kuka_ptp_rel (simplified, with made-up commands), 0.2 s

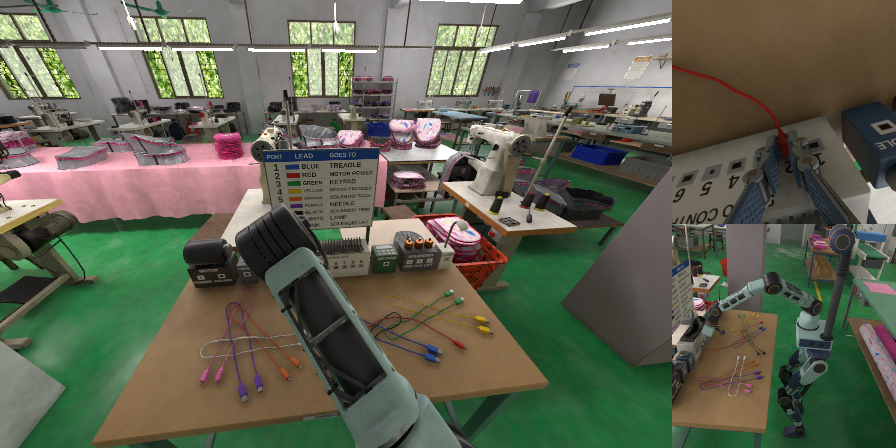R joints -39 55 -32 81 35 32 -3, 684 198 76, 36 1 -93, 0 100 1, 13. Torso joints 366. Base. Head -6 32. Camera 10 126 723, 84 -9 -53, -10 -99 0

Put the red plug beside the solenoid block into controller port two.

PTP_REL {A1 -0.44, A2 0.18, A3 -0.41, A4 -0.21, A5 -0.32, A6 0.15, A7 0.43}
GRIP(28.1)
